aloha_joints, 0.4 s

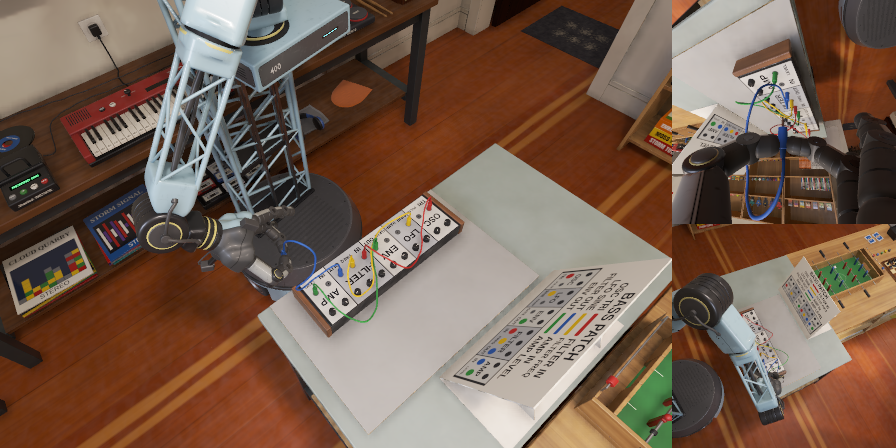R joints 29 53 -36 105 -113 -78 -70, 524 -379 1027, 36 57 -74, -83 55 2, 5, tips 0 -16 157, 30 100 175, 0 12 159, -30 99 175. Torso joints 660. Base. Camera 940 -617 1787, -42 39 -82, 74 67 -6
[0.506, 0.922, -0.627, 1.835, -1.967, -1.361, -1.229, 0.03, 0.000, -0.016, 0.157, 0.030, 0.100, 0.175, 0.000, 0.012, 0.159, -0.030, 0.099, 0.175, 0.660, 0.000, 0.000, 0.000]

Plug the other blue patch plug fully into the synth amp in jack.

[0.429, 0.917, -0.568, 1.931, -1.839, -1.269, -1.203, 0.00, 0.000, -0.001, 0.147, 0.030, 0.099, 0.175, 0.000, -0.014, 0.142, -0.030, 0.099, 0.175, 0.660, 0.000, 0.000, 0.000]
